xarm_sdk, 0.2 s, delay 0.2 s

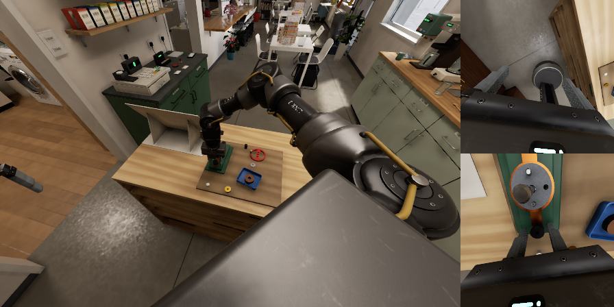R 561 -257 76, 0 0 -100, -68 -73 0, 42. L 549 316 360, 0 0 -100, 0 -100 0, 110. Head -35 49. Camera 114 -44 713, 54 -37 -76, -57 -82 0
right.set_servo_cartesian([561.5, -257.1, 75.6, 179.9, 0.2, -42.7])
right.set_gripper_position(321)
left.set_servo_cartesian([548.7, 315.6, 360.1, 180.0, 0.0, 0.0])
left.set_gripper_position(850)
head.move(-34.5, 49.5)

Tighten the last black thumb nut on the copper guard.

right.set_servo_cartesian([561.0, -258.0, 75.6, 179.9, 0.2, 8.8])
left.set_servo_cartesian([548.7, 315.3, 360.2, 180.0, 0.0, 0.0])
